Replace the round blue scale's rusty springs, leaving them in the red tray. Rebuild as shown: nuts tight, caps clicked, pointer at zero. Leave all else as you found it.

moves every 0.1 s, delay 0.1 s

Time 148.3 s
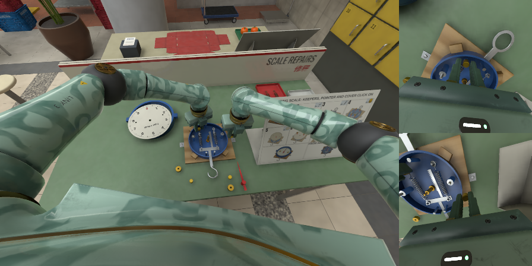C558 R535639331500600500600500510014e589570285 L498645348500600501589500545021e441552319 E509558

R474500526500516500500 L479488461499520500500e465485501
R466499532501519500500 L475498453499525500500e467491499
R466499532501519500500 L477500452499525500506
R472502529501517500500 L485501450499522500500
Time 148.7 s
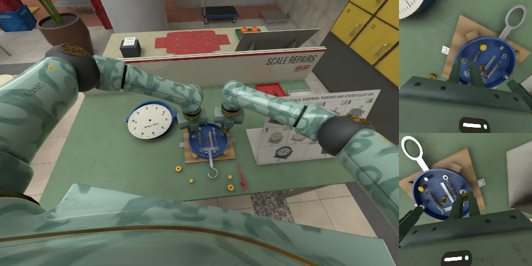C558 R526639340500600499600500491014e577569290 L491640335500600501598500522021e431548320 E509558

R480507522502513500500 L493503449499517500500
R489509511502508500500 L500505448499513500500
R496508504 L505507448499510500500
R500505500 L509507449499509500500
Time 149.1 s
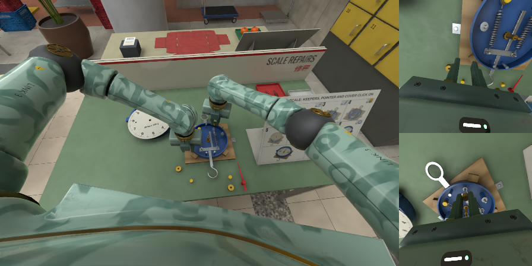C558 R517641349501600500596499472014e560568293 L487641314501600500600499496027e426548319 E509558

L509507454500508500500
L506505467500505500500
R500499500 L503502481
L501500492499501500500
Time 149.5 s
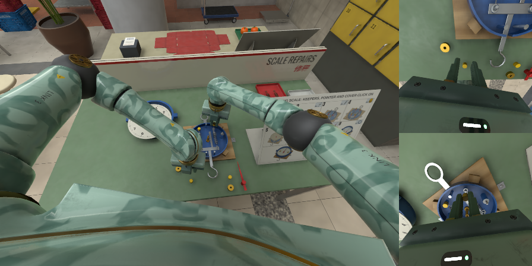C558 R517643349500600500596500471014e559569293 L490644296501600500599500485027e432553319 E509558

hold
hold
hold
hold
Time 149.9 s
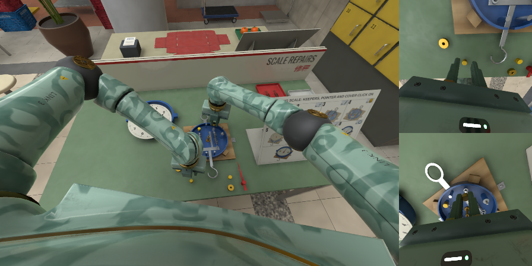C558 R517643349500600500596500471014e559569293 L491645294501600500599499484027e433554319 E509558

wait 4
R500506499 L500510492
R500512498499500500500 L500519485
R500512498 L500522486501500500500
R500508499 L500520492
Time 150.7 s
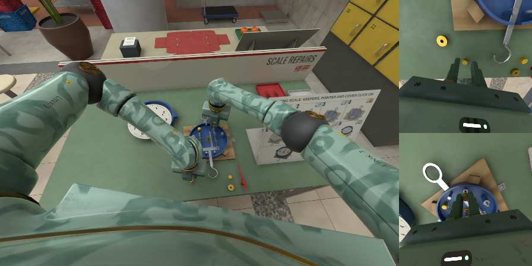C558 R517645349500600500596499471014e558570292 L491649291500600499599500484027e434557318 E509558

R500507500 L499518496
R500507500 L500514498
R500506500 L500508499
R500506500
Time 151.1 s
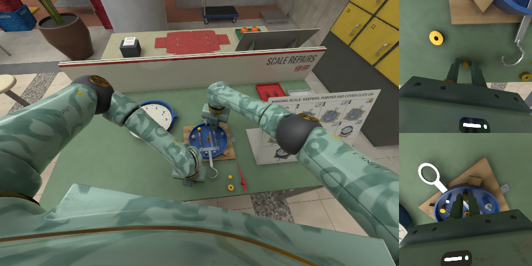C558 R517649349500600499596499471014e555571292 L490656289500600500599500484027e435563316 E509558

R500504500
hold
L500499501500500500473
hold
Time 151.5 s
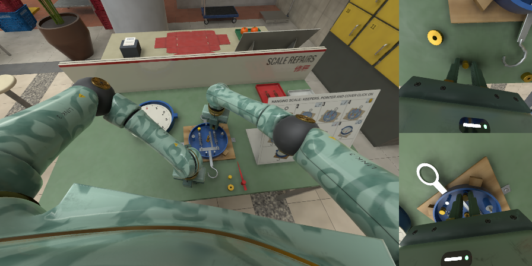C558 R517650349500600499596499471014e554571292 L490657289500600500599500484027e435564316 E509558

L500500500
hold
hold
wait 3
R500506499 L500490500
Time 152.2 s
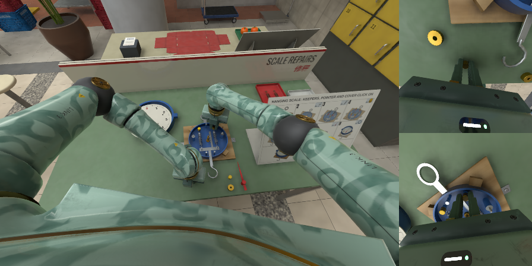C558 R517650349500600499596499471014e554571292 L490657289500600500599500484014e435564316 E509558

R500509499 L500479501
R500510499 L498471504
R500509500 L493469508500498501500e493472508
R500506500 L486473517499492501500
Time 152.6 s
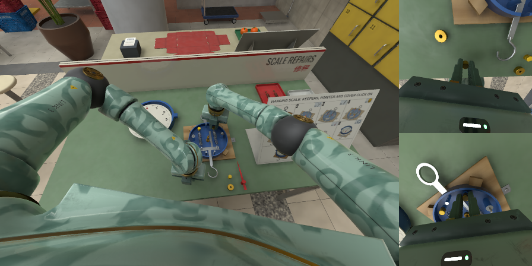C558 R517651349501600499596499472014e553572292 L489646291500600501599500485013e433556319 E509558

R500503500 L480480525499486501500
R500500500 L475485530499483500500
R500497500 L475488529500484500500
L484492518501490500500
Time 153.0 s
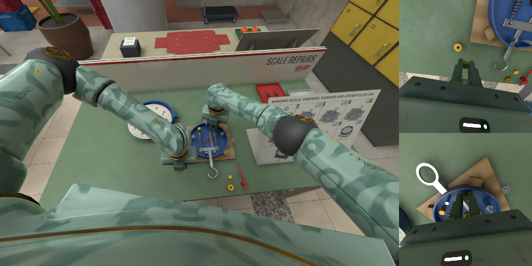C558 R517650349501600499596499472014e554572291 L481640300500600500600500505013e423549318 E509558

L495497506
hold
hold
hold
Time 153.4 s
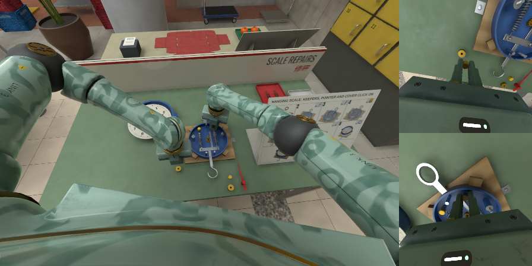C558 R517650349500600499596500471014e554572291 L478638303500600501599500510013e418546318 E509558

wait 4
R500498500
R500499500500500500510
R500499500500500500507
hold
hold
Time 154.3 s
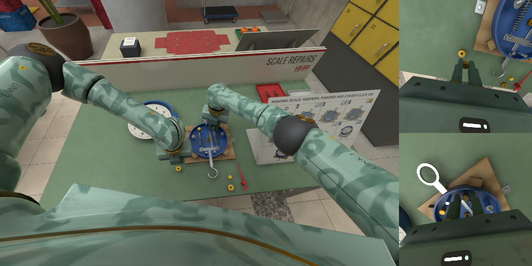C558 R517650349500600499596500471022e554572292 L479638303500600501599500510013e418546318 E509558

R501497498
R502482496500499500500
R504469492500496500500e532489505
R512475478500487500500
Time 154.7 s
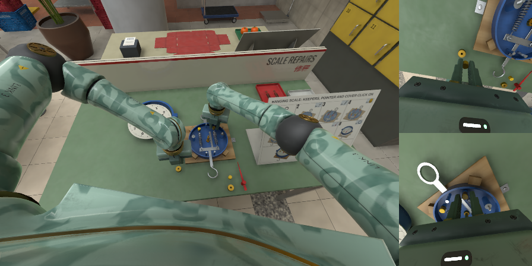C558 R517647348500600499596499472021e557571292 L479638303500600501599500510013e418546318 E509558

R520489462500477500500
R523498454499473500500
R521501452499474500506 L503499502
R516504451499478500500 L515500516
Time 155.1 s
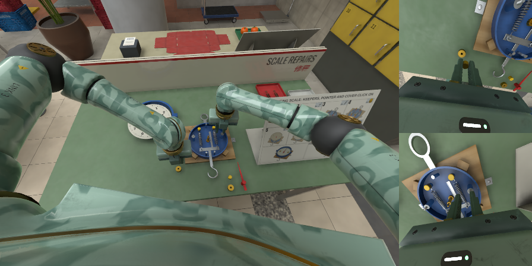C558 R524640336500600501600500499021e578570289 L478638303500600501599500510013e418546318 E509558

R511505450499484500500 L529500531
R507507449499488500500 L537500538
R504508449499491500500 L538500539500500500500
R502508451499492500500 L535502536
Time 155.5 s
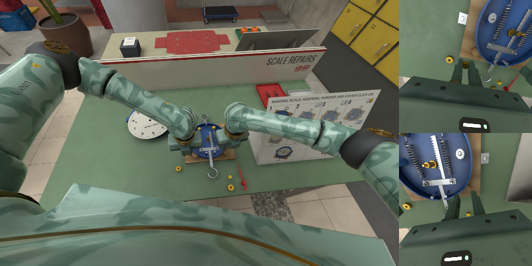C558 R529642315500600501597500524027e592573282 L489638314500600500599500510013e427546320 E509558

R500508455498493500500 L529505531
R500505467499495500500 L518508519
R500503481499497499500 L506510506
L500507500
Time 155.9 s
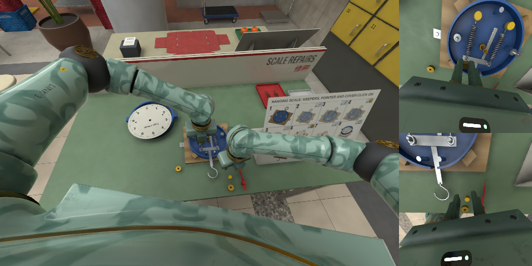C558 R529645298499600501594500533027e598576276 L501641326500600500599500511013e439550320 E509558

hold
R500500499
hold
hold
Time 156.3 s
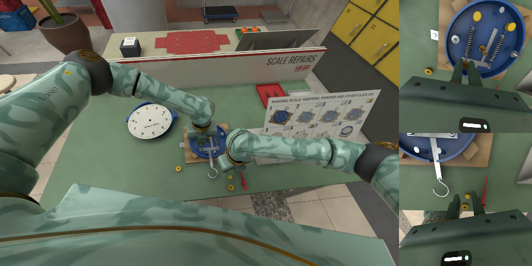C558 R529645296500600500594500535027e598576276 L501642326500600500599500510013e439551320 E509558

hold
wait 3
R503508493 L501504495
R506517487500500501500 L501508490501500501500
R506521487 L501508492
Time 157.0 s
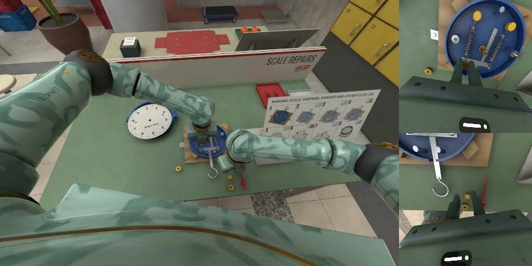C558 R530647295500600500594500534027e598577275 L501643326500600500599500511013e439551320 E509558

R503520492 L501506497
R501517496 L500506500
R500514499 L499506500
R500508500 L500506499
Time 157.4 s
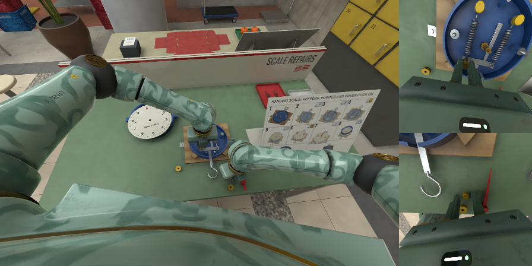C558 R531655291500600500594500535027e599581271 L502646324499600501599501510013e441553319 E509558

R500502499500500500473 L500506499
L500506500
L500506500
R500500500
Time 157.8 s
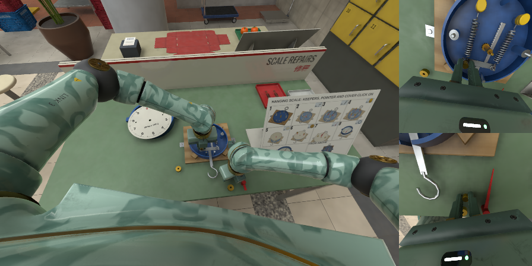C558 R531657291500600500594500534014e598582271 L501649324499600501599501510013e441555319 E509558

hold
hold
hold
L499506499
L499509499
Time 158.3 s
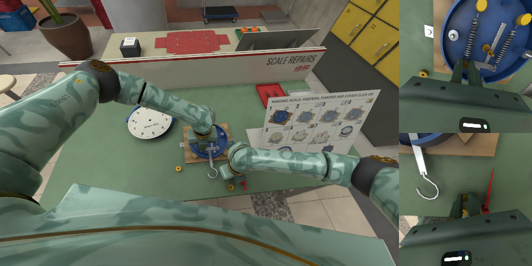C558 R531657291500600500594500534014e598582271 L502650324499600501599501510013e441556319 E509558

L499509500
L499508500
L499504500
L499499500
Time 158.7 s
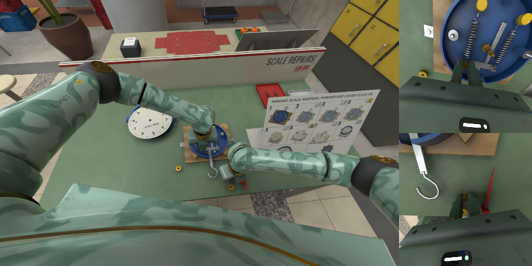C558 R531657291500600500594500534014e598582271 L502650324499600501599500510013e441556319 E509558

L499498500
R500497500 L500498499500500500510
R500487499 L500499499500500500507
R500475501
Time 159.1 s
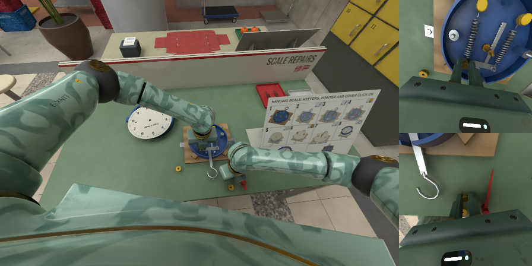C558 R531656291500600500594500534014e599582271 L501649324499600501599500510024e441556319 E509558

R503468508500504500500
R506467517500508500500 L500496500
R508473529500514500500 L499479502500501500500
R506481538500518500500 L496463505501503501500
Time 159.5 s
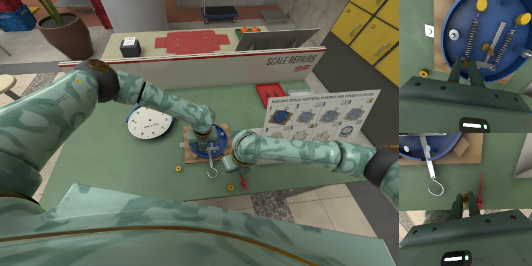C558 R533644296499600500596501527014e601576274 L501648324499600501599501510020e441555319 E509558

R497488542500514500500 L485468516503513506500
R487492541500508500500 L474484528506523510500
R477496540 L468493535507528513500
R470498537501501500500 L468496536508529513500
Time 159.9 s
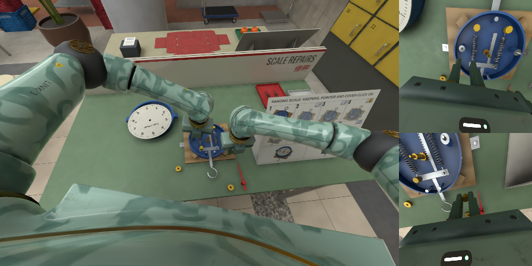C558 R531639314499600499600501509014e596571280 L494638332491599508599510488020e438547320 E509558

R470503532 L468496537508530513500
R475506526 L468495537508530513500e491492500
R485508515 L469495537508529513500
R495509505 L470495536508529513500
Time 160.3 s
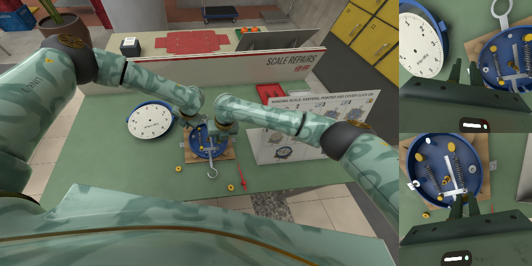C558 R520641326500600499600500509014e582572288 L481636348480594526581531450020e434544321 E509558

R500507500 L470496531508529513500e478503497
L470496526509529513496e473506495
L469498518509528512500e471505494
L469499510509527510500e463508490
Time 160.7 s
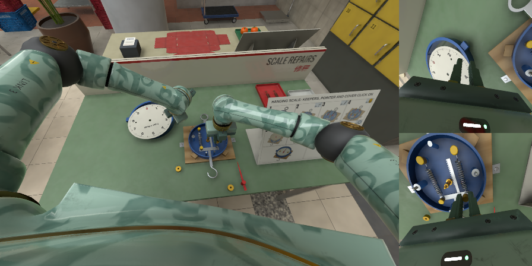C558 R519643327499600500600501509014e579573288 L468634361478586546546551427016e425544319 E509558

L469500500510524507500e454512484
L468501490510519502500e449515477
L467503477510517500500e446513471
L466504468511517500500e445515463
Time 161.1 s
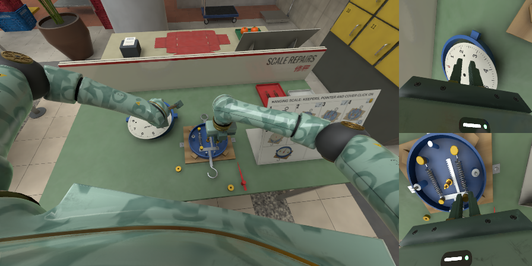C558 R519643327499600500600501509014e579573287 L454635359488577563516564425016e407548313 E509558

L467505463511517500500e445516455
L467505461511517500500e448512450
L466505460511518500500e453507446
L468506461510517499500e460501447
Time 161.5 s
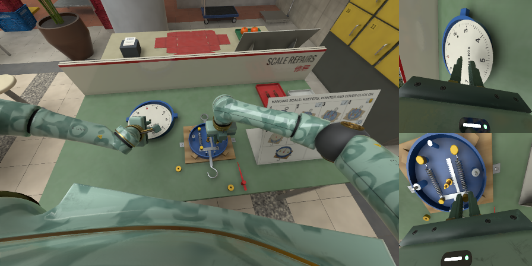C558 R519643327499600500600501509014e579573288 L440637344505566575497575434016e385554296 E509558

L476512470509513499500e476505461
L485517481508508499500
L493517492506504499500
L499512498504502499500
